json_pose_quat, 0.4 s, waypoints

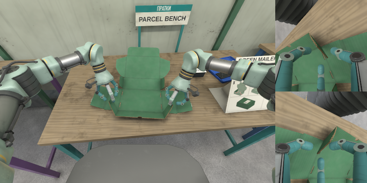R 485 -179 74, -33 28 -90, 15 96 24, 43, tips 0 -30 133, 26 14 133, -26 14 133. L 510 140 89, -36 -24 -90, -3 97 -24, 55, tips 0 35 146, 31 -18 147, -30 -18 147. Base. Head 0 48. Camera 106 0 590, 67 0 -75, 0 -100 0
{"right": {"position": [0.485, -0.179, 0.074], "rotation": [0.176, -0.055, -0.974, -0.135], "gripper": 0.043, "thumb": [0.000, -0.030, 0.133], "index": [0.026, 0.014, 0.133], "middle": [-0.026, 0.014, 0.133]}, "left": {"position": [0.510, 0.140, 0.089], "rotation": [0.183, -0.007, -0.975, 0.124], "gripper": 0.055, "thumb": [0.000, 0.035, 0.146], "index": [0.031, -0.018, 0.147], "middle": [-0.030, -0.018, 0.147]}, "base": [0.000, 0.000, 0.000], "head": [0.000, 0.838]}

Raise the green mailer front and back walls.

{"right": {"position": [0.477, -0.161, 0.061], "rotation": [0.177, -0.053, -0.975, -0.126]}, "left": {"position": [0.500, 0.123, 0.075], "rotation": [0.184, -0.009, -0.977, 0.110], "index": [0.031, -0.018, 0.146], "middle": [-0.030, -0.018, 0.146]}}
